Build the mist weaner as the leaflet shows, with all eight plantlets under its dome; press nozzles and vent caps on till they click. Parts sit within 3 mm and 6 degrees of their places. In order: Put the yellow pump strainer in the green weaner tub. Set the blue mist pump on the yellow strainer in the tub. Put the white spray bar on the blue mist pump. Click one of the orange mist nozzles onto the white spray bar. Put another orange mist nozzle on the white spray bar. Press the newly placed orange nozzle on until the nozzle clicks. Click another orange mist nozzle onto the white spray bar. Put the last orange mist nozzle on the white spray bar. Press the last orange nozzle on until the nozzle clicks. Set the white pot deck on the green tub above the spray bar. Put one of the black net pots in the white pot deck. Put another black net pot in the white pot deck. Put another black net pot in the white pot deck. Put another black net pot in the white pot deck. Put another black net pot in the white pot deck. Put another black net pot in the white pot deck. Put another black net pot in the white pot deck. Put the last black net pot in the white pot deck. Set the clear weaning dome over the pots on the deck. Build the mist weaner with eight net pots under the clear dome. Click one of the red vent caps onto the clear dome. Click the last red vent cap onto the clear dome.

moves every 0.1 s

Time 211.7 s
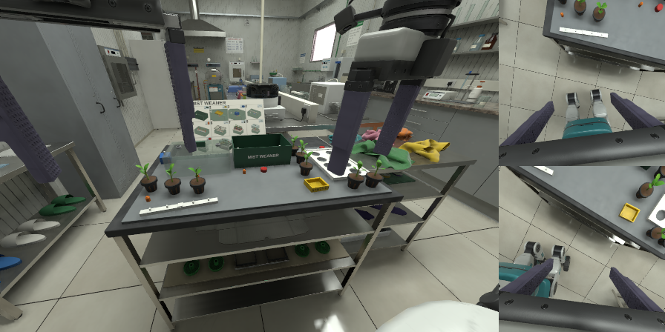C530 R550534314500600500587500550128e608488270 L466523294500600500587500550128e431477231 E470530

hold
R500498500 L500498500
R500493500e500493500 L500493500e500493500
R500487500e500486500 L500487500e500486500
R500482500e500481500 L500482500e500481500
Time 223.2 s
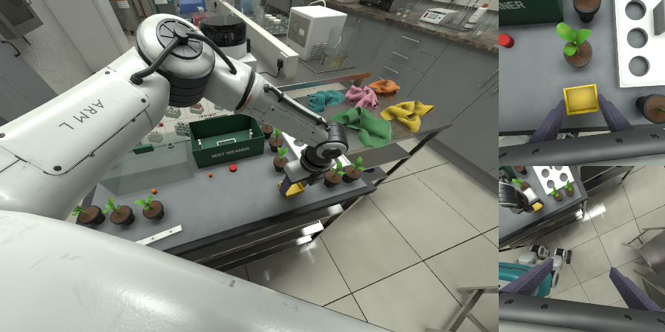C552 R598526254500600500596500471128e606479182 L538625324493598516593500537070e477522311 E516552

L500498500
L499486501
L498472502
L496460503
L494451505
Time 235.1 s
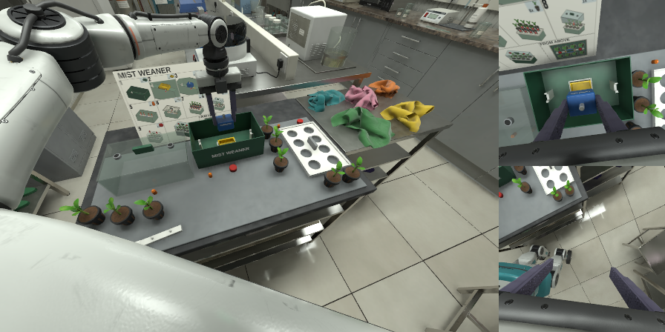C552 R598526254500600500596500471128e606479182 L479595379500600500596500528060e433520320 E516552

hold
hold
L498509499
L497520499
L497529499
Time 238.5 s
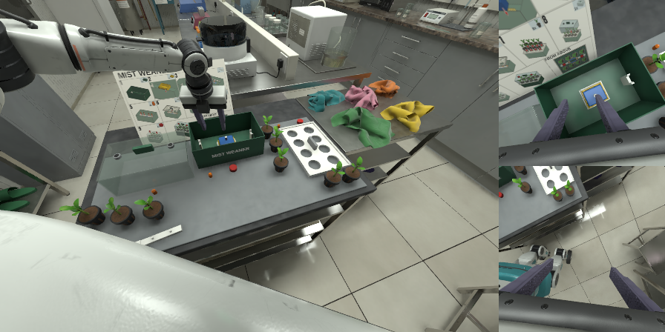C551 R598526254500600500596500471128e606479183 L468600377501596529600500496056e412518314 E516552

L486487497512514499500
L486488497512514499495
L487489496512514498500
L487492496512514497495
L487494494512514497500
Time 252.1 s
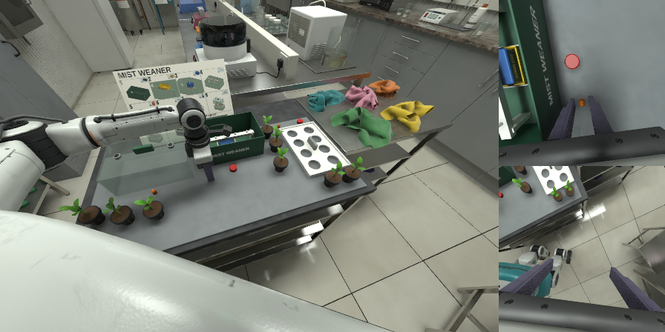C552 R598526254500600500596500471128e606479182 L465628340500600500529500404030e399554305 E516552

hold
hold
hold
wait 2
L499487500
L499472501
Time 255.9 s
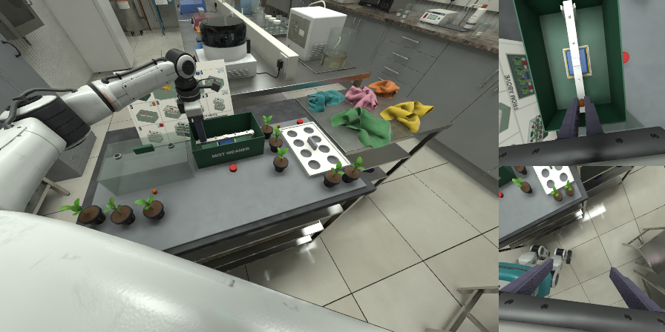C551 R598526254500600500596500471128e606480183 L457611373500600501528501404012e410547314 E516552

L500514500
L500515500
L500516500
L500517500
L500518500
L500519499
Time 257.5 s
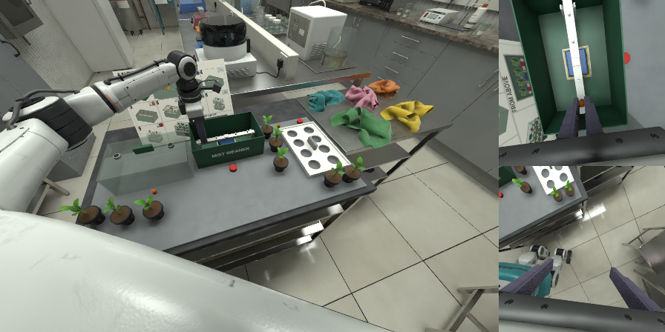C552 R598526254500600500596500471128e606479183 L457612373500600500529500404012e411548314 E516552

hold
hold
hold
hold
hold
L499486499
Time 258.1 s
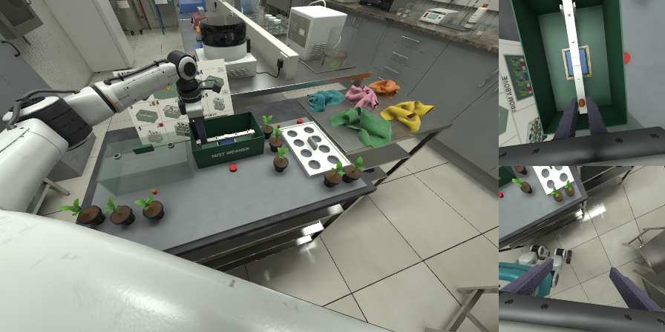C552 R598526254500600500596500471128e606479182 L457612372500600500528500404020e411548314 E516552

L497471496e494485500
L490464486
L480467474500500500510
L473476464
L468486458
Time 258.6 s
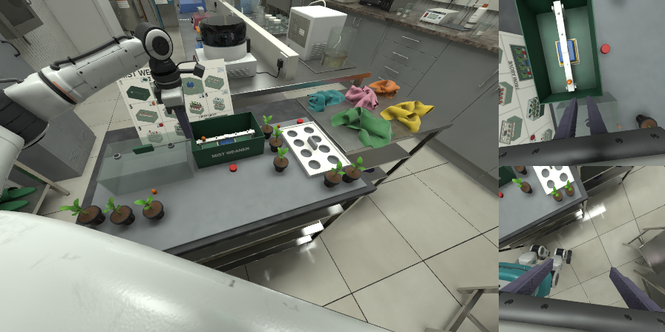C552 R598526254500600500596500471128e606479183 L448595360500600501528501404028e398541308 E516552

L467493455
L467497454
L466500455
L466501455
L466501455
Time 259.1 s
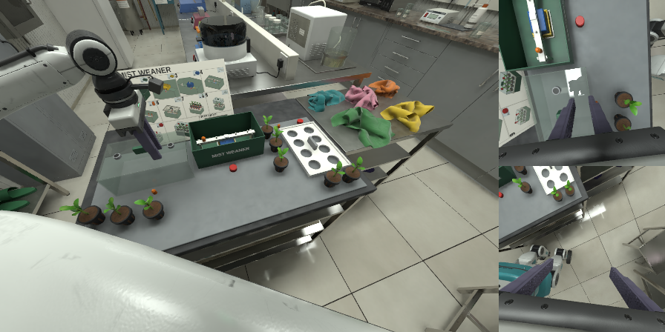C552 R598526254500600500596500471128e606479182 L429594336500600501528501404030e377538286 E516552

L466500454
L467500455
L467500455
L467500455e487482438
L467500455e493486436
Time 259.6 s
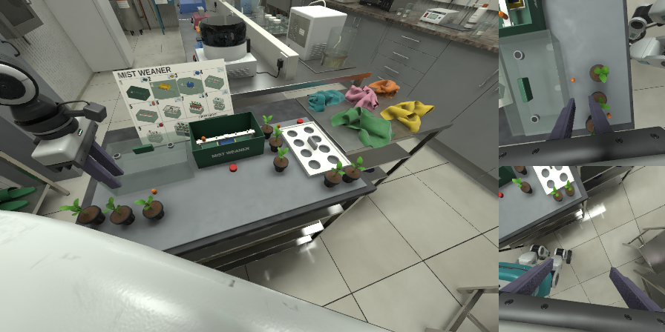C552 R598526254500600500596500471128e606479183 L410594311500600501528501404030e365528255 E516552

L467500456e500488437
L466501455
L466504456
L469510458499499501500
L477525468e513498461
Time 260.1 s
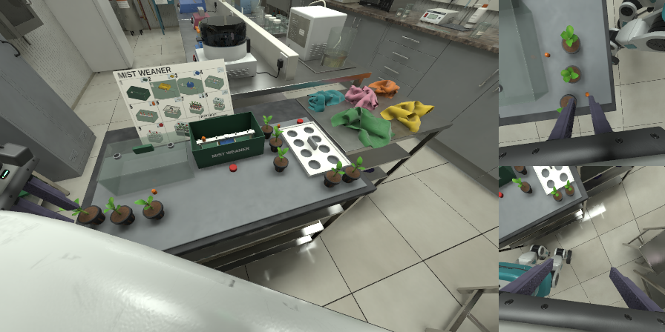C551 R598526254500600500596500471128e606479183 L393598288500600500529500404030e369521219 E516552

L485538481
L492540492
L497533497
L500519499
hold
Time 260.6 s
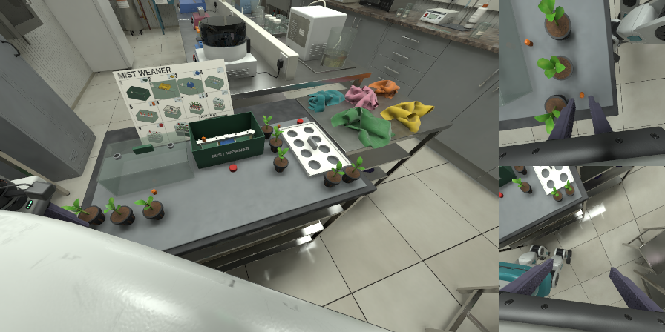C552 R598526254500600500596500471128e606479182 L390614284500600500529500404030e369522216 E516552

L500500500
hold
L500501500
L500509500e499504503
L500518501e497506507
L500525501e495505508
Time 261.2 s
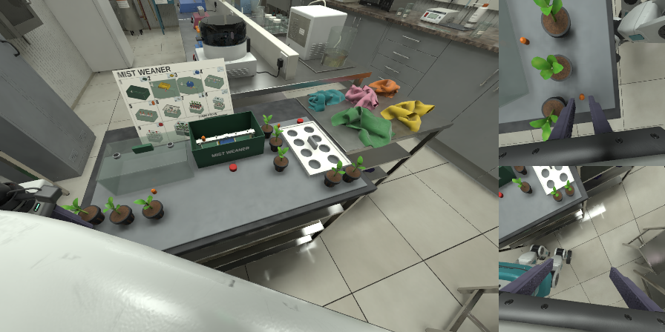C552 R598525254500600500596500471128e605479183 L390619284500600500529500404030e369522218 E516552

L500527500e495504511
L500521500
L500513500
L500506500
L500502500
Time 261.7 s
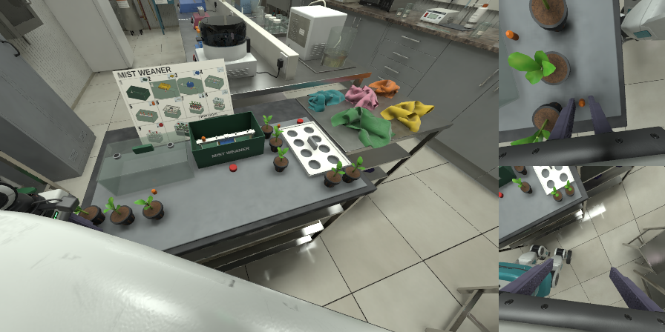C552 R598526254500600500596500471128e606479182 L390627284500600500529500404030e367524223 E516552

hold
L500500500500501500470
hold
hold
hold
hold
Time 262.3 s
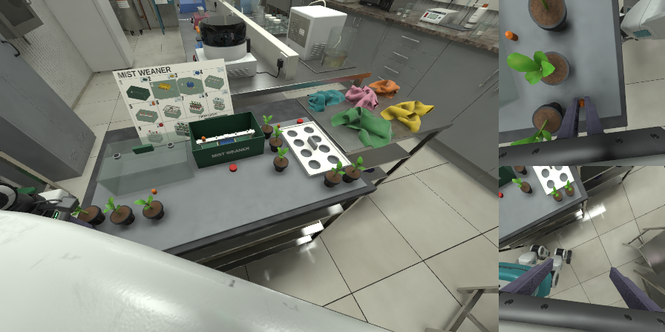C552 R598526254500600500596500471128e606479183 L390627284500600500528500404013e367524223 E516552

hold
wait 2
L500486500
L500470501e505496485
L501457501e507497482
L503449503e506495486
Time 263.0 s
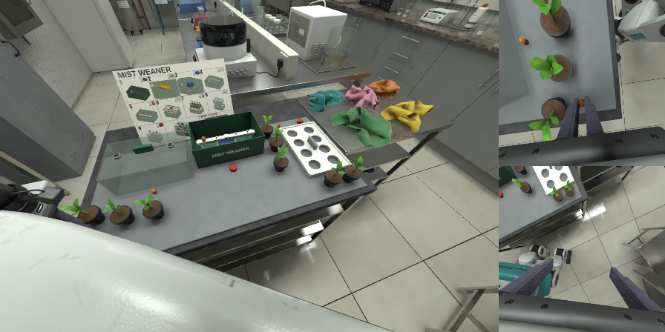C551 R598525254500600500596500471128e605479183 L390616285500600500529500404013e369522217 E516552

L506446507e502498494
L511450512
L521464524
L531480536
L535492542
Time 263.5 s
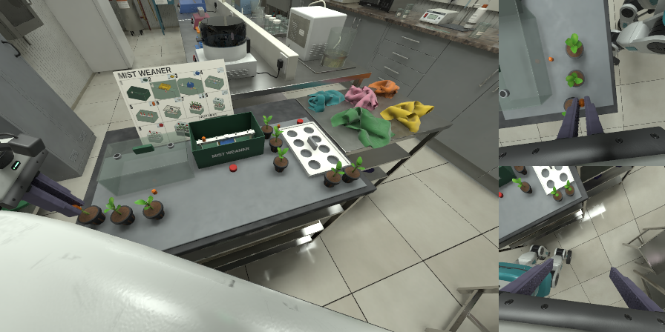C551 R598526254500600500596500471128e606479183 L399594295499600500528500404013e366523228 E516552

L537498543
L537500543501500499500
L536501543
L536502542
L536502542
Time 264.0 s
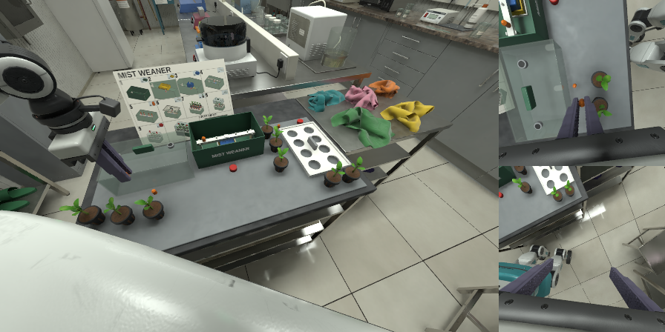C552 R598526254500600500596500471128e606479182 L419594318500600499528499404013e367531265 E516552

L536502543
L536502543e527514555
L537502542e530511549
L536501542
L536502542
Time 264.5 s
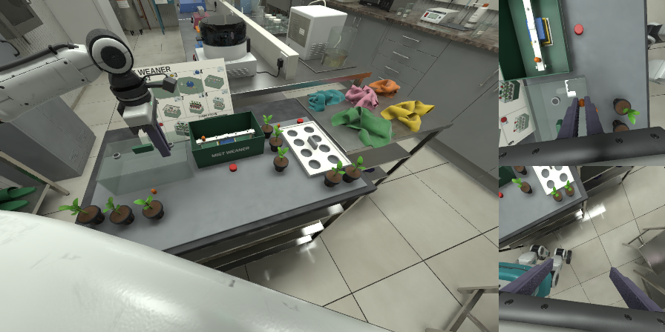C552 R598525254500600500596500471128e605479183 L440594341500600499528499404013e383539294 E516552

L536502543
L535503543
L535505543
L535507542501501500500
L534509541
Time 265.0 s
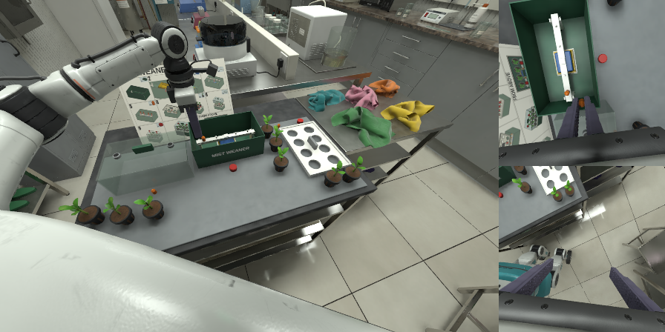C552 R598525254500600500596500471128e605479183 L460596364500600499528499404013e407542313 E516552

L529510535
L522508527
L511505515
L503502506
hold
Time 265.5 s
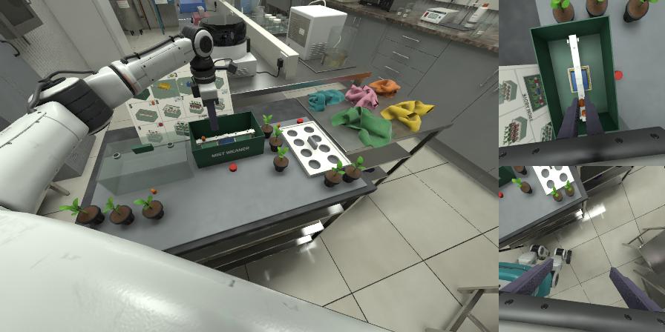C552 R598525254500600500596500471128e605479183 L470600376500600500528500404013e423542318 E516552

hold
L499509500
L498518500
L498522500
L500519501
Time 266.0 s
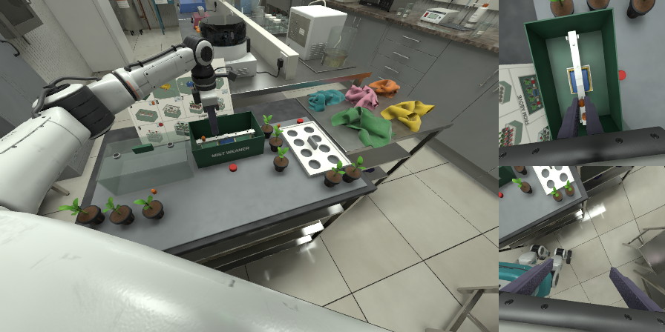C552 R598525254500600500596500471128e605479183 L469606376500600500528500404013e422545318 E516552

L500512500
hold
hold
hold
L501502500e500497500
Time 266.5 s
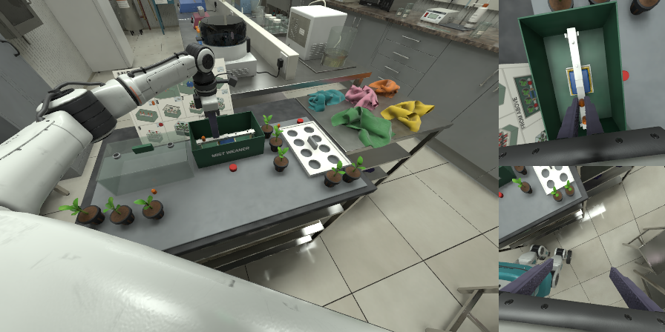C552 R598525254500600500596500471128e605479183 L469609376500600500528500404013e422546318 E516552

L501503500
L501504501
L500505500
L500506500
L500508500
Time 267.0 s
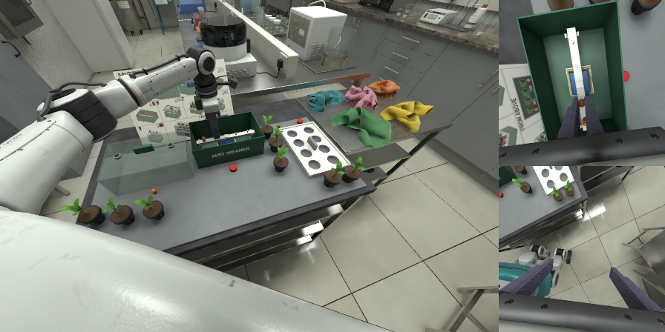C551 R598526254500600500596500471128e606479183 L469610377500600500528500404013e422546318 E516552

L500511500
L500513500
L500515500
L500516500
L500518500
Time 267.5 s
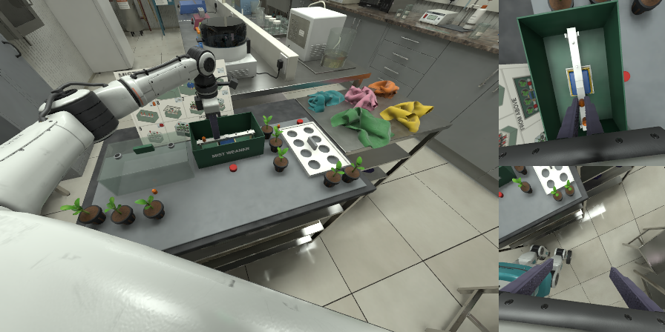C551 R598526254500600500596500471128e606480183 L469611377500600501528501404013e423547319 E516552

L500519500
L499520500
L499521500
L499521500
L498520499
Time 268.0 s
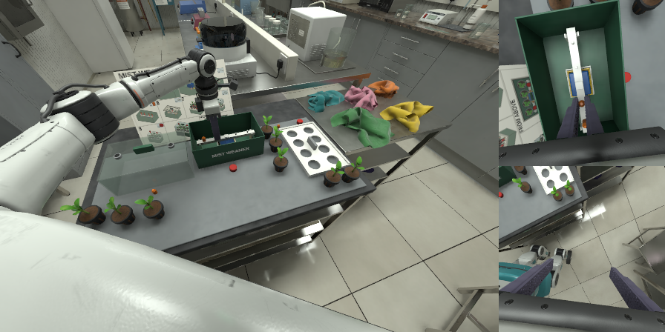C551 R598526254500600500596500471128e606480183 L470612377500600501528501404013e423547319 E516552

L498518499
L498518499
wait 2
L498512499
L498506499
L498503499500500499500
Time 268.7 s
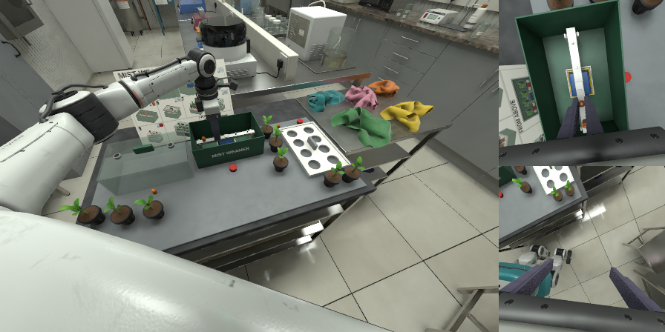C551 R598526254500600500596500471128e606479183 L470612377500600501528500404013e422547318 E516552

L498501499501500497500
L498501500501500496500
L499501500501500495500
L500501500501500494500
L500501500501500494500
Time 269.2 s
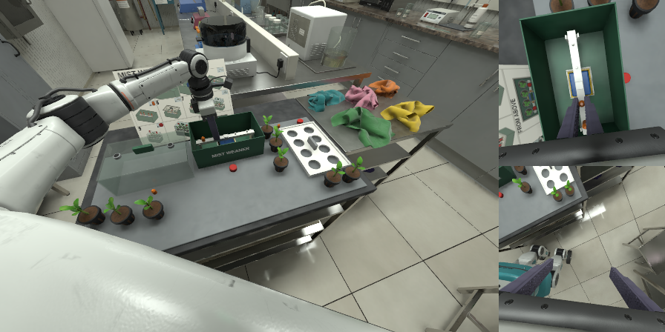C552 R598526254500600500596500471128e605479183 L469612376508600503528500404013e417548316 E516552

L500501500502500495500
L500501500502500495500
L500501500501500495500
L500501500501500495500
L500502500502500495500
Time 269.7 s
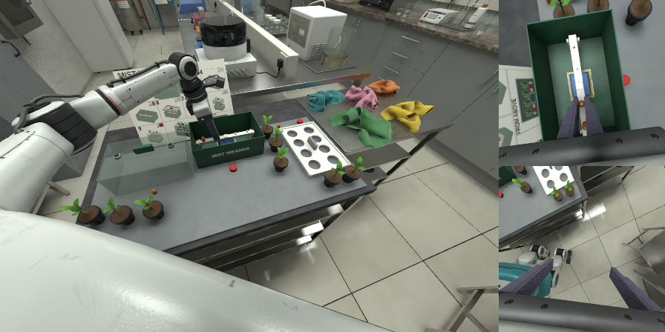C551 R598526254500600500596500471128e606479183 L470612376518598506528500404013e411550313 E516552

L500502500502500494500
L500502500501500495500
L500502500501500496510
L500502500501500498506
L500502500500500499500
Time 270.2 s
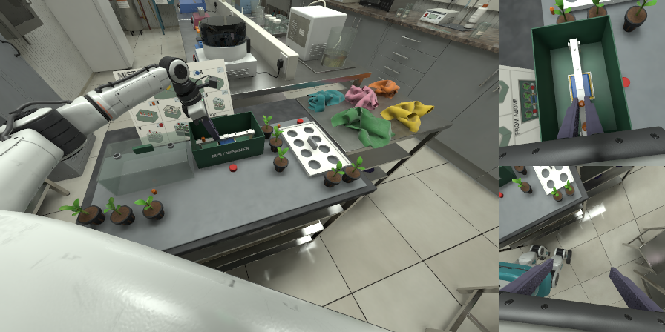C551 R598526254500600500596500471128e606479183 L470612376527596509528501404013e407552311 E516552

hold
hold
L500499500499500502500
L500499500499500504500
L500499501499500505500
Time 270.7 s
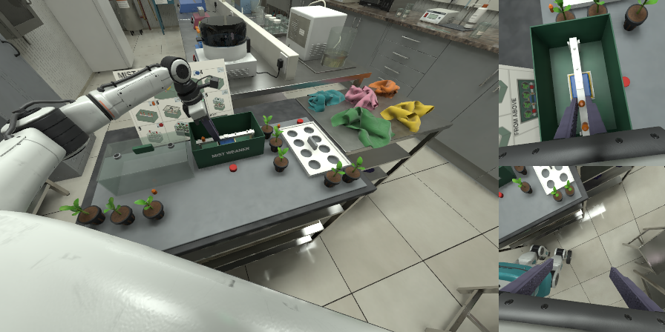C551 R598526254500600500596500471128e606479183 L470612376524597507528500404019e408551311 E516552

L500500500498500506500
L500500500498500506500
L500499500499500505500
L499499500499500505500
L500500500498500505500
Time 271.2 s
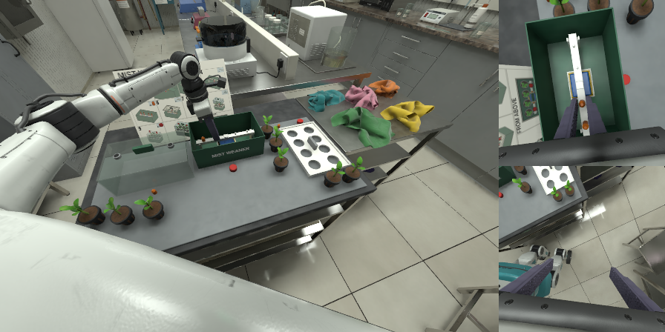C551 R598526254500600500596500471128e606479183 L469612376514599505528500404019e413550314 E516552

L501500500498500505500
L500499500499500506500
L499499500499500506500
L500499500498500505500
L500499500498500505500
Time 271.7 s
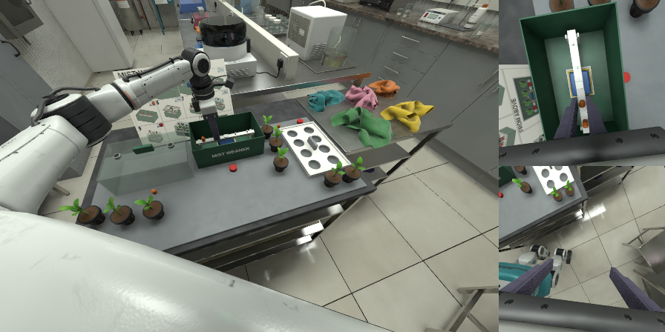C551 R598526254500600500596500471128e606479183 L469611376504600501528500404019e420548317 E516552

L500500500499500505500
hold
hold
hold
L500499500500500500481
hold
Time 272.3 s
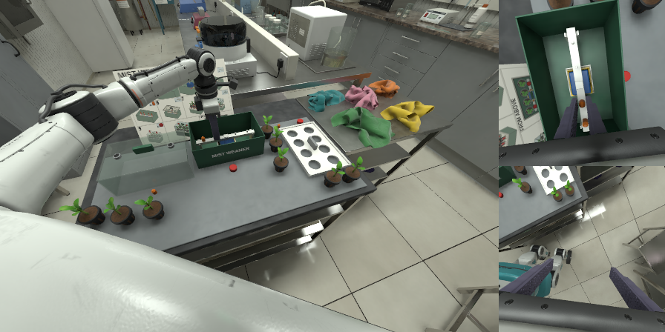C552 R598526254500600500596500471128e606479182 L469611376500600500528500404019e422547318 E516552

hold
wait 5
L500502500
L500503500
L500505500
L500507500
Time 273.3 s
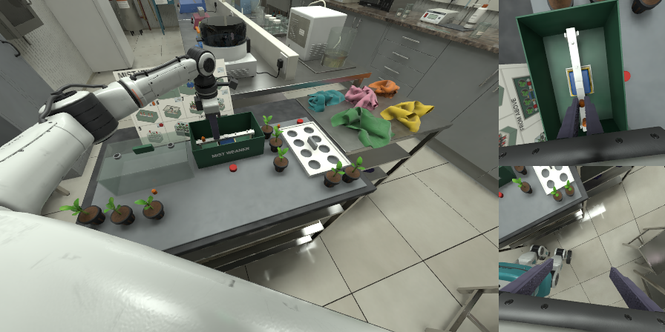C551 R598526254500600500596500471128e606479183 L469611376500600501528501404013e422547318 E516552

L500508500
hold
L500509500
L500510500
L500511500
L500512500
L500513500
hold
L500514500
L500515500
L500516500
hold
L500517500
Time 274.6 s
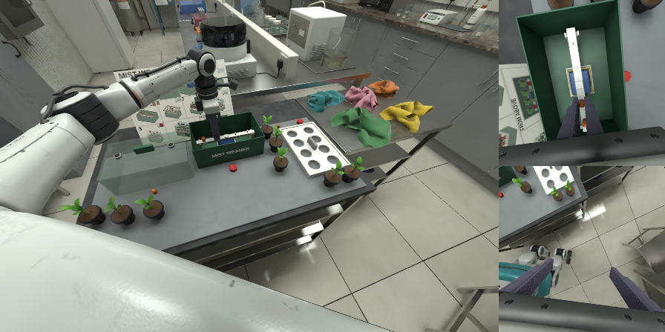C551 R598526254500600500596500471128e606479183 L469611377500600501528501404013e423548318 E516552

hold
L500518500
L500516500
L500516500
L500517500
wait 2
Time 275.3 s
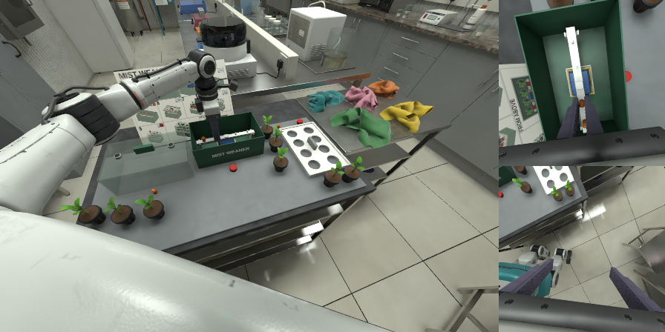C551 R598526254500600500596500471128e606480183 L469612377500600501528501404013e423548318 E516552

L500509500
L500502500e498496500
L500500500
L500499500500500500510
L500499500500500500507
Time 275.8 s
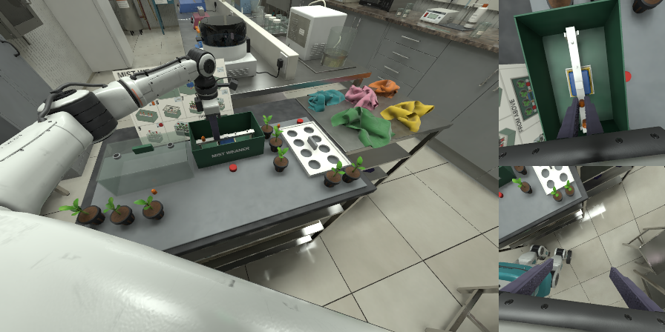C552 R598526254500600500596500471128e606479183 L469612376500600500528500404013e422547318 E516552

hold
hold
hold
hold
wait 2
L500489499
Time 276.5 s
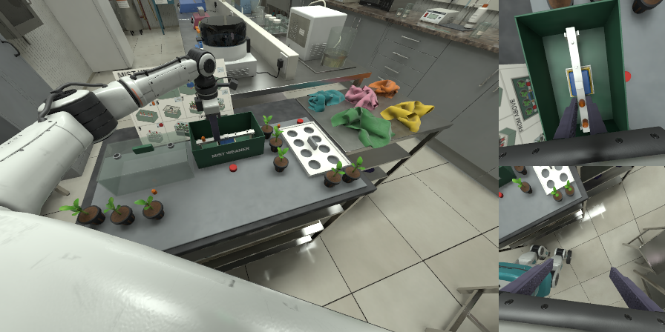C552 R598526254500600500596500471128e606479182 L469612376500600500528500404020e422547318 E516552

L500476499
L500463500
L500457500
L500461500
L500471500
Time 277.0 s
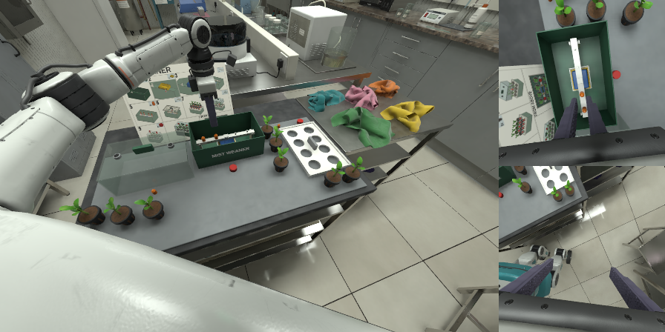C551 R598526254500600500596500471128e606479183 L469593376500600500528500404020e423539319 E516552

L500485500
L500495500
hold
hold
hold
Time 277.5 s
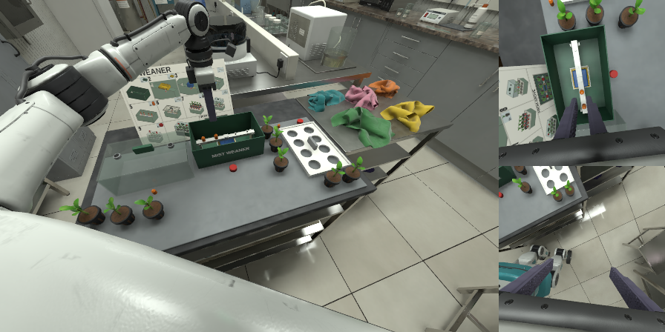C552 R598526254500600500596500471128e606479182 L469589376500600500528500404020e423537319 E516552

B500500505
B500500514
L499501500 B500500525
R499500501 L498501500 B500500535
B500500544
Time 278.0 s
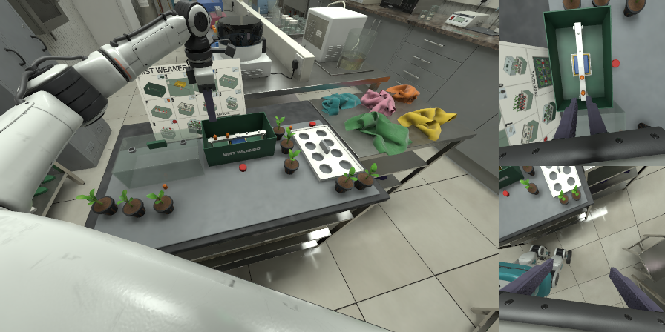C551 R598526254500600500596500471128e605479181 L469589376500600500528500404020e425537320 E516552

B500500551
B500500558
L499500500 B500500565
B500500571
R499500501 B500500575
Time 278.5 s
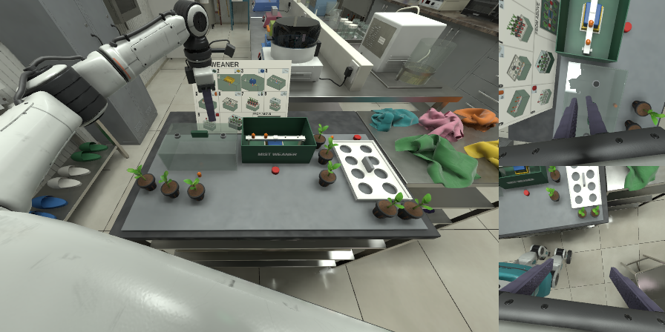C552 R598526255500600500596500471128e605479179 L469589376500600500528500404020e426537321 E516552

B500500577
B500500578
B500500578
B500500577
B500500574
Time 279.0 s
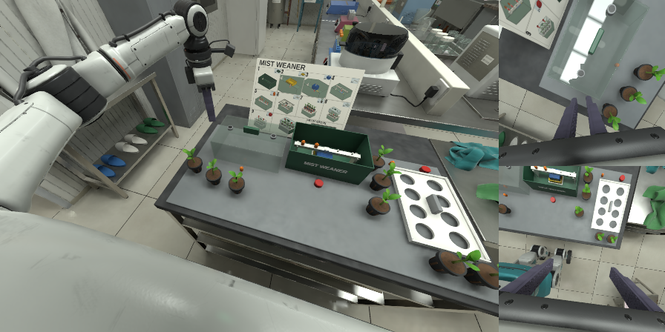C552 R598526255500600500596500471128e604479180 L469589376500600500528500404020e426537321 E516552

B500500570
B500500566
B500500560
B500500552
R501500499 B500500543
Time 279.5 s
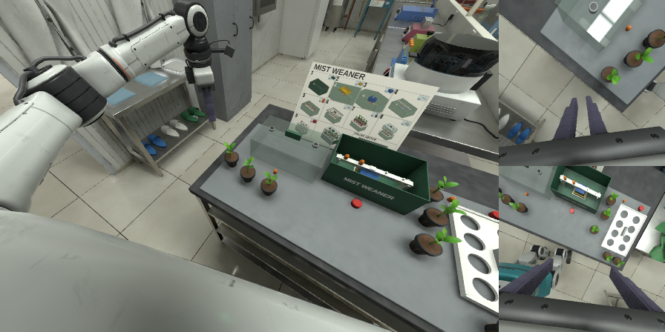C552 R598526255500600500596500471128e605479181 L469589376500600500528500404020e424537320 E516552

L501500500 B500500534
B500500525
L501500500 B500500515
R500500499 L502500500
hold
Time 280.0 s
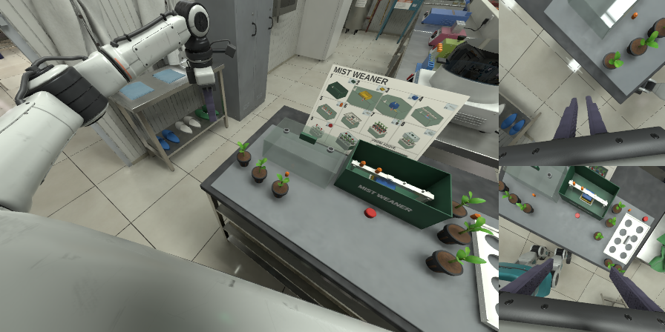C552 R598526254500600500596500471128e606479183 L470589376500600500528500404020e423537319 E516552

hold
hold
L499500500
hold
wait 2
E490500
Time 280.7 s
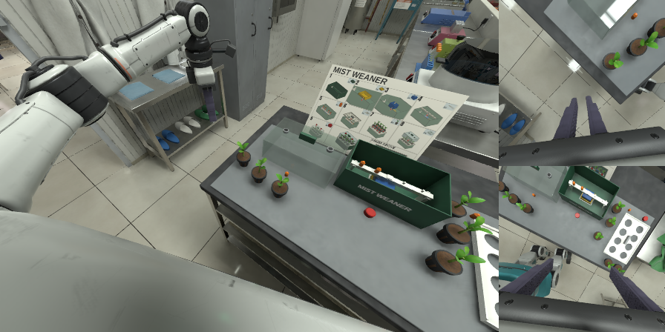C552 R598526254500600500596500471128e606479183 L469589376500600500528500404020e423537319 E516552

E465500
E432500
E402500
E387500
E391500
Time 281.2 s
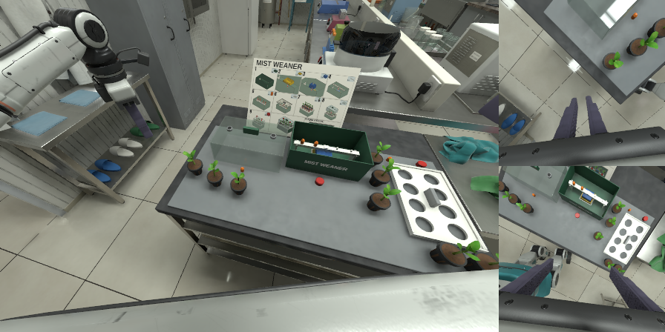C552 R579526293500600500599500514128e616479231 L411589350500600500565500424020e393537279 E491552

E413500
E447500
hold
hold
hold
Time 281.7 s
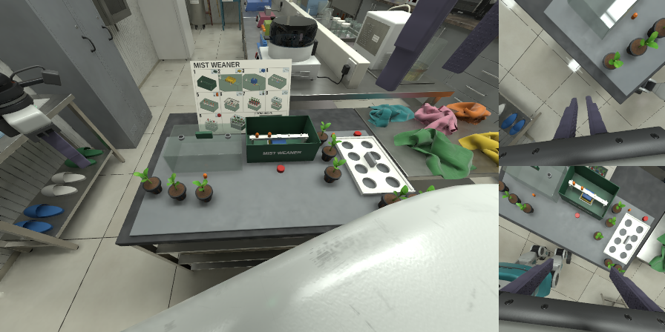C552 R562526310500600500593500537128e613479259 L385589325500600500582500442020e385537251 E477552

hold
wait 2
L502496489
L503491477
L504487465
L506484458e479492463
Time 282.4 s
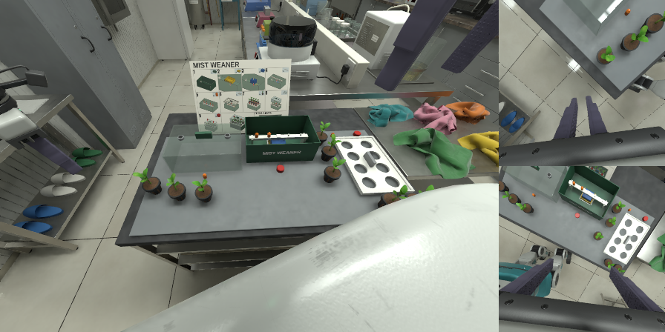C552 R562526310500600500593500537128e613479259 L386586316499600501582501442020e380538243 E477552

L506483455e480487460
Re500500500 L507482454e484485460
L507482453e487488461
L507483453e490492463
L507483454
